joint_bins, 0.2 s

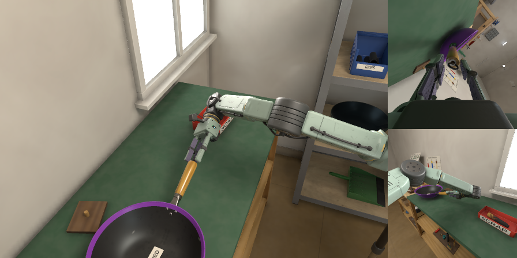R joints -18 112 127 74 108 115 -87, 833 117 126, 0 95 -30, -72 21 66, 36. Torso joints 603. Base. Camera 514 802 845, 33 -71 -62, -92 -39 -4

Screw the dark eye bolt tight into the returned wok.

128 128 129 128 128 128 42 0 129 128 128 128
